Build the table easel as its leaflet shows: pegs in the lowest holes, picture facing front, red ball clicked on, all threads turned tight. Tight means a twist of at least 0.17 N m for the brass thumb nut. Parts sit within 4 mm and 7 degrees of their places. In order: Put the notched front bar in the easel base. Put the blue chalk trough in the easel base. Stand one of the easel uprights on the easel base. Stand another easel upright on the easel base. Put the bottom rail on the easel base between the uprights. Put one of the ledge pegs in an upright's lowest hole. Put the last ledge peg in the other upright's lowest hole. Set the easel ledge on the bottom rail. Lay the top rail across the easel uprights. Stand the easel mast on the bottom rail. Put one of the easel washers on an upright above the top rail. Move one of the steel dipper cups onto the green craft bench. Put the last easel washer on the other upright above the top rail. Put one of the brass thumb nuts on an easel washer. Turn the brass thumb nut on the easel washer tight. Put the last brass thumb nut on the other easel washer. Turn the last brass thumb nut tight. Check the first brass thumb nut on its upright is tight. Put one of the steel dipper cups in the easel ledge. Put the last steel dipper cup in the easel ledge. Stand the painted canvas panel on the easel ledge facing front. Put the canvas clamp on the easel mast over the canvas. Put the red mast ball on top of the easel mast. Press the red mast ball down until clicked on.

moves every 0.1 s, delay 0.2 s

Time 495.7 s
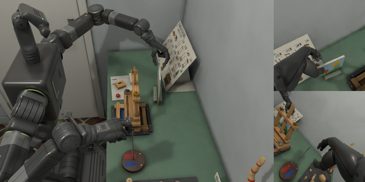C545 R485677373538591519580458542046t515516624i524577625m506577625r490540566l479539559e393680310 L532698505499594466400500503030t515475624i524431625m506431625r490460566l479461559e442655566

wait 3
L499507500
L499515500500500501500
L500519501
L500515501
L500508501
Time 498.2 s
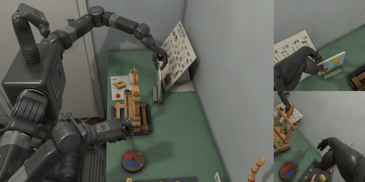C545 R485677373538591519580458542046t515516624i524577625m506577625r490540566l479539559e393680310 L532704505499594466400500503006t515465624i524444625m507444625r490460566l479461559e443658566

Lt502476491i498508496m499512495
Lt502478492i498509496r500500497l501500497
L500494500i498510496r500500497
L500489500r500500497l501499498
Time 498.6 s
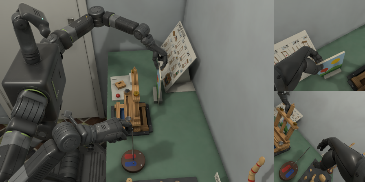C545 R485677373538591519580458542046t515516624i524577625m506577625r490540566l479539559e393680310 L532705505499594466400500503003t515462624i523444625m506445625r490460564l479461558e443658566

L500484500r500500497l500500498
L499483500
L499478500m499512494r500499497l500500498
L499475500
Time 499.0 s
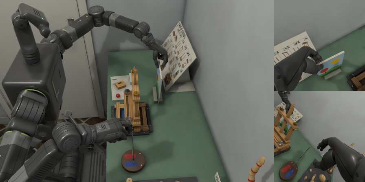C545 R485677373538591519580458542046t515516624i524577625m506577625r490540566l479539559e393680310 L532702505498594466400500503003t515462624i523444625m506445625r490460560l479460555e443657566

L500481501e499492500
L500491501499500500500r499499498l500499498e499495501
Le499497499
hold
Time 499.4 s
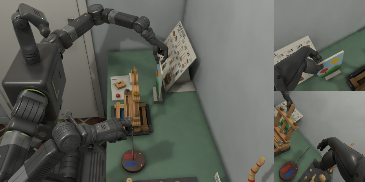C545 R485677373538591519580458542046t515516624i524577625m506577625r490540566l479539559e393680310 L532694505499594466400500503002t515462624i523444625m505446625r491459558l479460553e443654566

hold
hold
L490488502500500501500
L480477505501499502500
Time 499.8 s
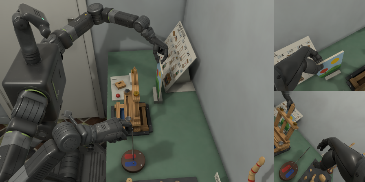C545 R485677373538591519580458542046t515516624i524577625m506577625r490540566l479539559e394681310 L532693505498594466400500503002t515462624i523444625m505446625r490458556l478459551e442654566

L469466507501499502500
L464463508501499503500
L463460509501498503500
L463459509501498504500
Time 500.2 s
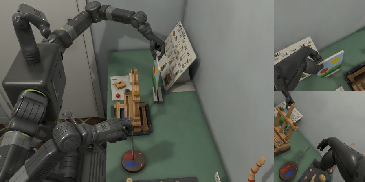C545 R485677373538591520580458542046t515516624i524577625m506577625r490540566l479539559e394680310 L526686507497594466400498502002t515462624i523444625m505446625r490458556l478459551e438651568

L463459509501498504500t501479492r500499500l500499500e479486508
L463459509501499504500e480484506
L463459509501499504500
L463459508501499504500
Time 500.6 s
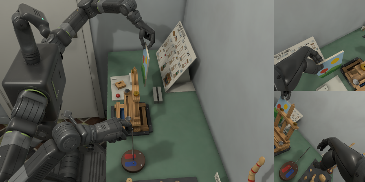C545 R485677373538591519580458542046t515516624i524577625m506577625r490540566l479539559e393680310 L511671510494594467400494500002t515462624i523444625m505446625r490458556l478459551e430647572

L462459508501498504500
L462459508502498504500
L462460504501498504500
L462461497501499504500
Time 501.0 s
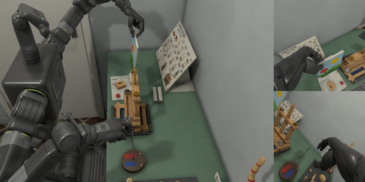C545 R485677373538591519580458542046t515516624i524577625m506577625r490540566l479539559e393680310 L496655513491595469401489498003t515462624i523444625m505446625r490457556l478458551e423642574

L461464487500499503500
L462468477t500479492m500512494e494479493
L465474468
L468479461499500501500
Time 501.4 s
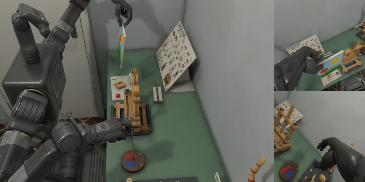C545 R485677373538591519580458542046t515516624i524577625m506577625r490540566l479539559e393680310 L481640513488594470401485495003t515462624i523444625m505446625r490457556l478458551e419637574

L471485456499500500500
L476491454498500499500
L485502453498501498500
L497515455497501497500e510487487
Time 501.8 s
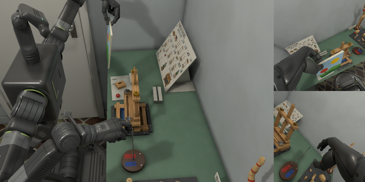C545 R485677373538591519580458542046t515516624i524577625m506577625r490540566l479539559e393680310 L468632498487594469401485494003t515463624i523444625m505446625r490457556l478458551e419628569

L511527462497502496500e513496491
L522535470497502496500e515503494
L529541477497503496500
L531541480497503495500
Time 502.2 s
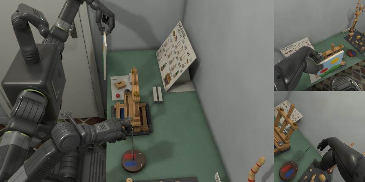C545 R485677373538591519580458542046t515516624i524577625m506577625r490540566l479539559e393680310 L465636480491594467401489496003t515463625i523444625m505446625r490457556l478458551e423622564

L531541481497502495500
L531542480497502495500
L531542480497502495500
L530541481498502495500e522511491
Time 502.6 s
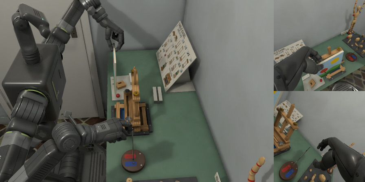C545 R485677373538591519580458542046t515516624i524577625m506577625r490540566l479539559e394681310 L476652471495593464400495500003t515463625i523444625m505446625r490457556l478458551e431626562

L523536486498502496500t499479492i499509497
L515530491499501497500
L508518496499500498500
L503507499
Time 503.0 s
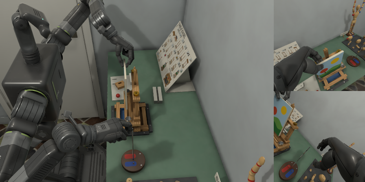C545 R485677373538591519580458542046t515516624i524577625m506577625r490540566l479539559e393680310 L487668463499592462400500503003t515463625i523444625m505446625r490457556l478458551e440631558

hold
hold
L500499502
hold
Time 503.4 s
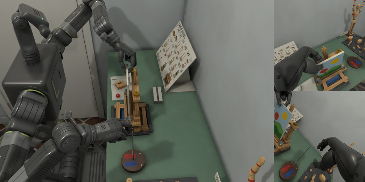C545 R485677373538591520580458542046t515516624i524577625m506577625r490540566l479539559e393680310 L489673462501592461400502503003t515463625i524444625m505446625r490457556l478458551e442633558

hold
L501499502
L501499503
Lm500513493
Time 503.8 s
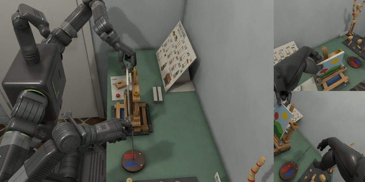C545 R485677373538591520580458542046t515516624i524577625m506577625r490540566l479539559e393680310 L489673462501592461400502503003t515463625i524444625m505446625r490457556l478458551e442633558

hold
hold
hold
hold
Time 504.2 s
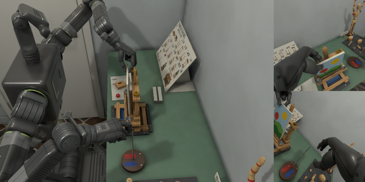C545 R485677373538591520580458542046t515516624i524577625m506577625r490540566l479539559e393680310 L489673462501592461400502503003t515463625i524445625m507446625r490457556l478458551e442633558

hold
hold
hold
L501500500499497502500
L501501500498495503500
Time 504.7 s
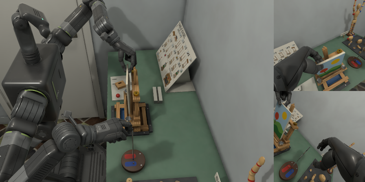C545 R485677373538591520580458542046t515516624i524577625m506577625r490540566l479539559e393680310 L489673462501592461400502503003t515463625i524445625m508446625r490457556l478458551e442633558

L501501500498495503500
hold
hold
hold
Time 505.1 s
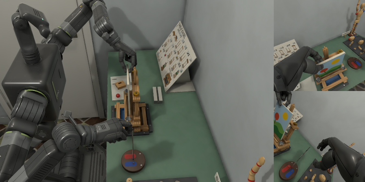C545 R485677373538591520580458542046t515516624i524577625m506577625r490540566l479539559e393680310 L490673462500591460400499498003t515463625i524445625m508446625r490457556l478458551e443633557

Lt500479492
hold
L499499501
hold
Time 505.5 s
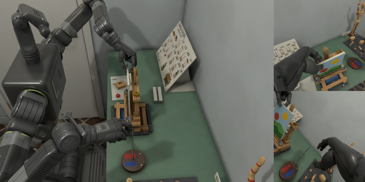C545 R485677373538591520580458542046t515516624i524577625m506577625r490540566l479539559e393680310 L490673462500591459400499497003t515463625i524445625m508446625r490457556l478458551e443633557

hold
L500499501
hold
hold
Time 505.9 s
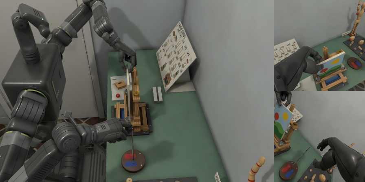C545 R485677373538591520580458542046t515516624i524577625m506577625r490540566l479539559e393680310 L489673462500591459400499497003t515463625i524445625m508446625r490457556l478458551e443633557

hold
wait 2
Lt501479492m498513492
hold
hold
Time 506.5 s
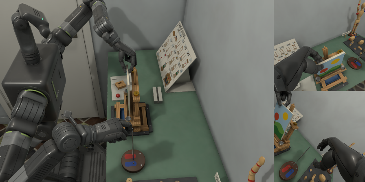C545 R485677373538591520580458542046t515516624i524577625m506577625r490540566l479539559e393680310 L489673462500591459400499497003t515463625i524445625m508446625r490457556l478458551e443633557

L500500502499501500500
L501501502
L500505502
L500508501
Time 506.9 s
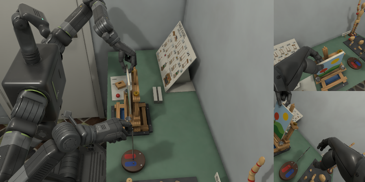C545 R485677373538591520580458542046t515516624i524577625m506577625r490540566l479539559e393680310 L489673462500591459400499498003t516463625i524445625m509446624r490457556l478458551e443633557

L499509501
L500508501499500502500
L500505502499500504500
L499504502499500505500i498507497m496513493
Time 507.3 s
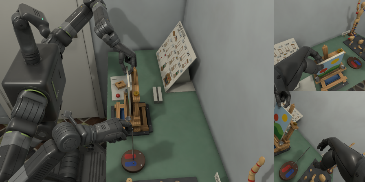C545 R485677373538591520580458542046t515516624i524577625m506577625r490540566l479539559e393680310 L489676462500591459400499498003t516463625i524445625m509446624r490457556l478458551e443635558

L499504502
L500505503
L500503505
L500502506
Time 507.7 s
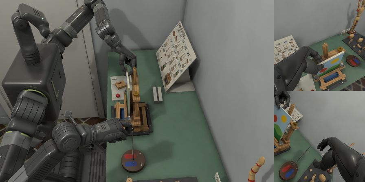C545 R485677373538591520580458542046t515516624i524577625m506577625r490540566l479539559e393680310 L489678462495591458400494498003t516463625i523445625m509446624r490457556l478458551e444636558

L501503503501500501500e499497499
L502504499502501502500
L502505497503501502500
L502505498
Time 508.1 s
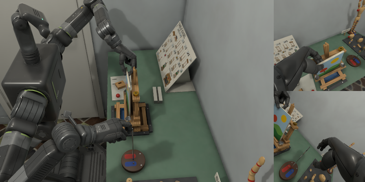C545 R485677373538591520580458542046t515516624i524577625m506577625r490540566l479539559e393680310 L489678463495591458400494498003t516463625i523445625m508446624r490457556l478458551e443636559

L503505499502500501500
L503505498502500502500
L504505497
L504505497501500503500
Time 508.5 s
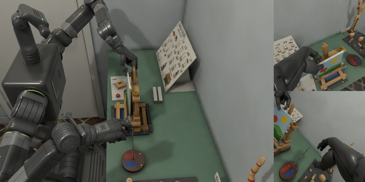C545 R485677373538591520580458542046t515516624i524577625m506577625r490540566l479539559e394681310 L490679462494592460400493499002t517463625i523445625m508447624r490457556l478458551e444635557

L506506498501500503500
L507506499501500504500i499506498m497513493
L508506500500500504500
L507506500500500504500
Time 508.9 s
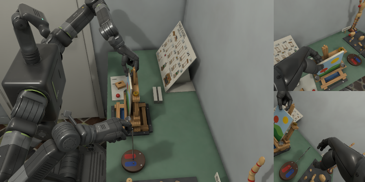C545 R485677373538591519580458543046t515516624i524577625m506577625r490540566l479539559e394681310 L492679461491592461400490499002t516463625i523445625m508447624r490457556l478458551e446634555

Lm496514492
hold
hold
Lm501512494
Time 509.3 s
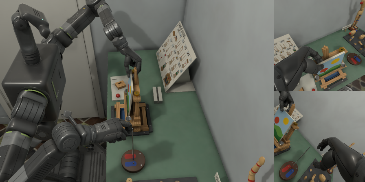C545 R485677373538591520580458542046t515516624i524577625m506577625r490540566l479539559e393681310 L494680461487591461401486499003t516463625i523445625m507446625r490457556l478458551e448635554

Lt502483494i500505498m502510495
Lt501493498i500502499m501504498
Lt500501500i500499500m499500500
Lm499499500
Lt499501500i499498500m499498500
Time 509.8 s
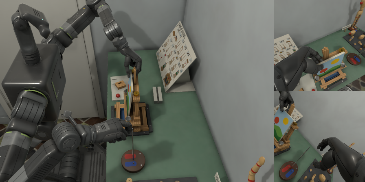C545 R485677373538591520580458542046t515516624i524577625m506577625r490540566l479539559e394680310 L494680461487591461401486499003t515464625i524445625m504446625r490457556l478458551e448635554

Lt500502500i500497500m500498500
Lt500505499i500495500m500495500r500500501l500500501
Lt500506499i500494500m501493500r500500503l501502503
Lt500504499m502494500r500501503l500501503
